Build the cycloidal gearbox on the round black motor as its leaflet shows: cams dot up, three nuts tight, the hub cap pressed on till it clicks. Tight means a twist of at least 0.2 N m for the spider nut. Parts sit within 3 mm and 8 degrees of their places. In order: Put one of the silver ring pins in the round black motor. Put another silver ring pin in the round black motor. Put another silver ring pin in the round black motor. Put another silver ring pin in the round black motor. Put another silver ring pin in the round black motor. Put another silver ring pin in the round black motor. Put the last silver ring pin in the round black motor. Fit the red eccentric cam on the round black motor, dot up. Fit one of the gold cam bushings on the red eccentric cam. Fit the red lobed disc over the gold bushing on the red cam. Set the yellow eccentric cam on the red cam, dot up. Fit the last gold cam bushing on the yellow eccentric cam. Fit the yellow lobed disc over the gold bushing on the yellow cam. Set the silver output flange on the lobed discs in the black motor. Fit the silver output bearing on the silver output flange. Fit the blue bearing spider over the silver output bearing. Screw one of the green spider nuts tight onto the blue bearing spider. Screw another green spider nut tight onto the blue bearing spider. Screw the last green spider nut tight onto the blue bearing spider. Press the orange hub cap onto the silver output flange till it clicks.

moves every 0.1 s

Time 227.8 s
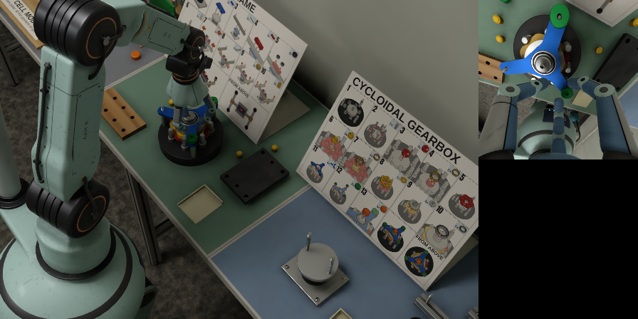C554 R471785489500600500558500419036t500474646i523513646m478514647e438663432

R495499543500454500500
R495501541501453500500
R496501539501453501500
R496504537501453501500
R496508536501453500500
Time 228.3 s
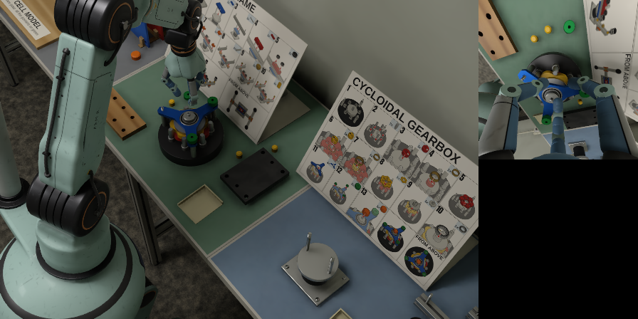C554 R469786511500600500600500493036t500474647i523513646m478513647e441669446

R496512536501453500500
R496516537500453501500
R496520538500454501500
R496524538501456500500
R497529529501467500500
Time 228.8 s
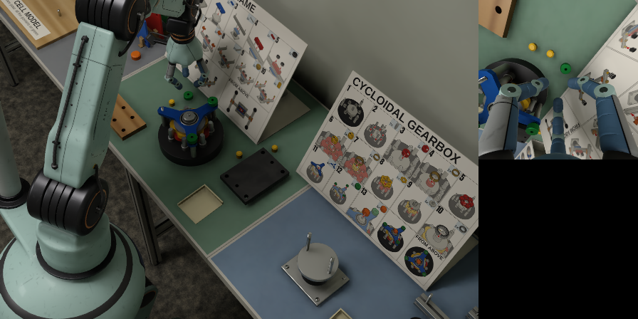C554 R467797531500600499572501570036t500474647i522513646m478513647e444680463

R498530517501480500500
R499525507501491500500
R500518502
R500509500
hold
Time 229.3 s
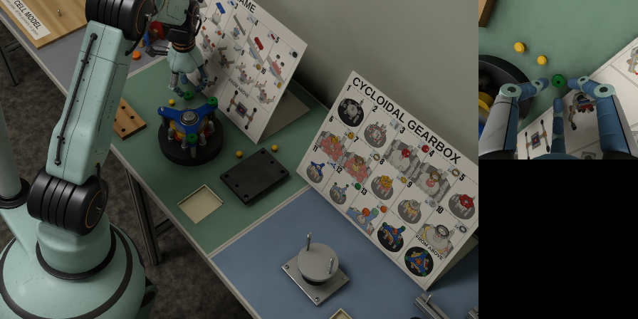C554 R466807534500600500563500578036t500474647i522513646m478513647e446687470

hold
R499507500
R498515501
R499518501
R500515501
